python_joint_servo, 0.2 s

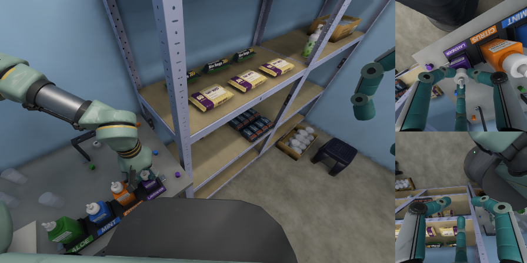R joints -29 130 89 124 -79 131 119, 228 -220 1315, 0 0 -100, -8 100 0, 45, tips 0 -31 147, 26 15 146, -26 15 146. L joints 113 38 -133 140 -118 69 -148, 328 188 950, 0 0 -100, -68 73 0, 23, tips 0 20 145, 17 -9 144, -17 -10 145. Torso joints 411. Base. Camera 102 2 1443, 65 2 -76, 4 -100 0
right.servo_j([-0.510, 2.269, 1.552, 2.158, -1.379, 2.284, 2.072])
right.gripper.move(0.045)
right.move_thumb(0.000, -0.031, 0.147)
right.move_index(0.026, 0.015, 0.146)
right.move_middle(-0.026, 0.015, 0.146)
left.servo_j([1.981, 0.665, -2.314, 2.443, -2.066, 1.199, -2.589])
left.gripper.move(0.023)
left.move_thumb(0.000, 0.020, 0.145)
left.move_index(0.017, -0.009, 0.144)
left.move_middle(-0.017, -0.010, 0.145)
torso.move(0.411)
base.move(0.000, 0.000, 0.000)

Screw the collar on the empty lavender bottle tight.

right.move_index(0.026, 0.016, 0.147)
right.move_middle(-0.026, 0.016, 0.147)
left.servo_j([1.999, 0.653, -2.341, 2.441, -2.054, 1.166, -2.754])
left.gripper.move(0.024)
left.move_thumb(0.000, 0.022, 0.145)
left.move_index(0.018, -0.010, 0.144)
left.move_middle(-0.019, -0.011, 0.145)
base.move(0.000, 0.000, -0.001)
